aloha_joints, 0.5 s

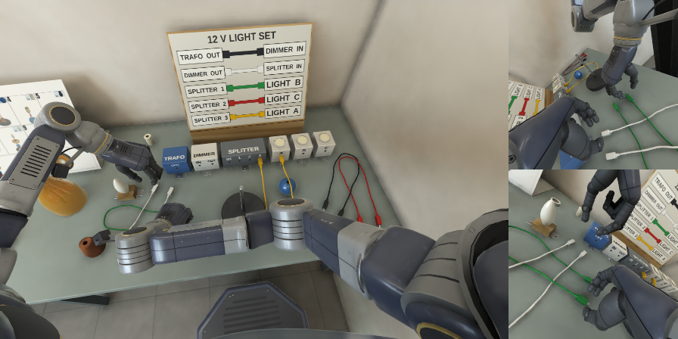R joints -34 43 -63 69 1 -98 98, 354 181 50, -1 0 -100, 98 -19 0, 27, tips 15 26 124, 23 68 125, 6 68 125, -10 40 66, -21 39 59. L joints 53 60 -71 69 92 -93 -87, 479 250 128, -1 0 -100, 16 99 0, 28, tips 15 -25 124, 23 -68 126, 6 -68 125, -10 -40 66, -21 -39 60. Torso joints 619. Base. Camera 103 -8 688, 54 -8 -84, -14 -99 0
[0.919, 1.040, -1.246, 1.205, 1.604, -1.632, -1.513, 0.29, 0.015, -0.025, 0.124, 0.023, -0.068, 0.126, 0.006, -0.068, 0.125, -0.010, -0.040, 0.066, -0.021, -0.039, 0.060, -0.597, 0.755, -1.106, 1.204, 0.025, -1.715, 1.718, 0.29, 0.015, 0.026, 0.124, 0.023, 0.068, 0.125, 0.006, 0.068, 0.125, -0.010, 0.040, 0.066, -0.021, 0.039, 0.059, 0.619, 0.000, 0.000, 0.000]

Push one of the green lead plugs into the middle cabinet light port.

[0.919, 1.040, -1.246, 1.205, 1.603, -1.631, -1.513, 0.28, 0.015, -0.025, 0.124, 0.023, -0.067, 0.125, 0.006, -0.068, 0.125, -0.010, -0.040, 0.065, -0.021, -0.039, 0.060, -0.642, 0.763, -1.119, 1.056, 0.032, -1.592, 1.762, 0.21, 0.015, 0.031, 0.123, 0.023, 0.065, 0.124, 0.006, 0.065, 0.124, -0.010, 0.040, 0.066, -0.021, 0.040, 0.059, 0.620, 0.000, 0.000, 0.000]
